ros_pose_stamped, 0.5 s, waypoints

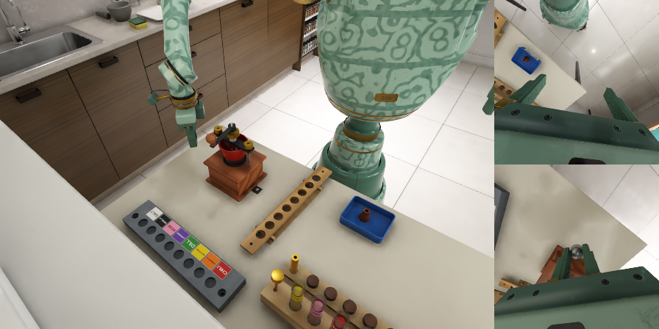R 273 -533 110, 1 1 -100, -97 -25 -1, 23. L 362 181 308, 0 1 -100, 0 100 1, 110. Base. Camera 917 -271 654, -71 -12 -70, -13 99 -4
right_pose: {position: {x: 0.2731, y: -0.5327, z: 0.1100}, orientation: {x: -0.791, y: 0.612, z: -0.001, w: 0.004}}
right_gripper: {position: 0.0226}
left_pose: {position: {x: 0.3623, y: 0.1808, z: 0.3079}, orientation: {x: 0.000, y: -1.000, z: -0.003, w: 0.000}}
left_gripper: {position: 0.1100}
base: {forward: 0.0000, left: 0.0000, turn_left: 0.000}

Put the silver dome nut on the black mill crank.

right_pose: {position: {x: 0.2871, y: -0.4876, z: 0.2055}, orientation: {x: -0.983, y: 0.183, z: -0.001, w: 0.003}}
right_gripper: {position: 0.0000}
left_pose: {position: {x: 0.3625, y: 0.1809, z: 0.3079}, orientation: {x: 0.000, y: -1.000, z: -0.003, w: 0.000}}
base: {forward: -0.0001, left: 0.0000, turn_left: 0.000}
